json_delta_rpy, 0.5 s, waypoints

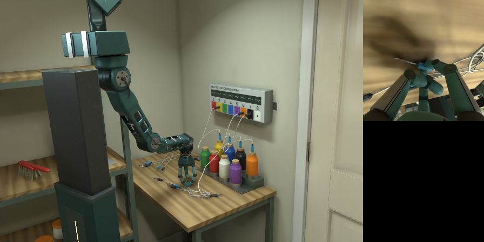R 492 -28 16, -20 -19 -96, -70 -66 27, 20, tips 0 29 106, 11 6 152, -11 7 152. Base. Camera -727 -948 755, 77 59 -25, 60 -80 -5

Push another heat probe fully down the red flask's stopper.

{"arm": {"position": {"x": -4.2, "y": -2.0, "z": -2.6}, "rotation": {"roll": 28.0, "pitch": -26.0, "yaw": -6.1}, "grip": 0.10, "thumb": {"thumb_x": 0.0, "thumb_y": 0.0, "thumb_z": 0.9}, "index": {"index_x": -19.3, "index_y": -11.0, "index_z": -12.3}, "middle": {"middle_x": 18.9, "middle_y": -11.4, "middle_z": -12.4}}}
